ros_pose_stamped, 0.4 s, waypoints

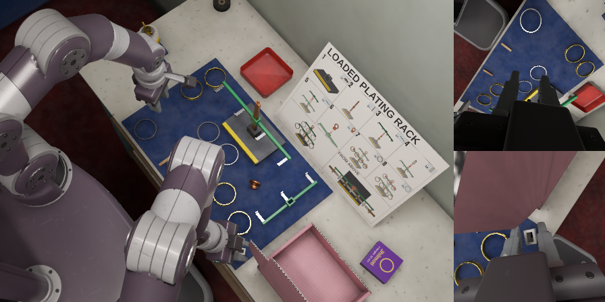R 322 -152 93, 34 -38 -86, -75 -66 0, 26. L 375 245 251, 0 -1 -100, 88 48 0, 32. Base. Camera 165 -273 1387, 21 26 -94, 78 -62 1
right_pose: {position: {x: 0.3215, y: -0.1516, z: 0.0928}, orientation: {x: 0.879, y: -0.396, z: 0.243, w: 0.109}}
right_gripper: {position: 0.0264}
left_pose: {position: {x: 0.3749, y: 0.2447, z: 0.2507}, orientation: {x: 0.510, y: 0.860, z: -0.002, w: 0.004}}
left_gripper: {position: 0.0316}
base: {forward: 0.0000, left: 0.0000, turn_left: 0.000}

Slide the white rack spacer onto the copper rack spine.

right_pose: {position: {x: 0.3217, y: -0.1508, z: 0.0669}, orientation: {x: 0.880, y: -0.392, z: 0.243, w: 0.108}}
left_pose: {position: {x: 0.3752, y: 0.2446, z: 0.2506}, orientation: {x: 0.510, y: 0.860, z: -0.002, w: 0.003}}
base: {forward: 0.0000, left: -0.0001, turn_left: 0.000}
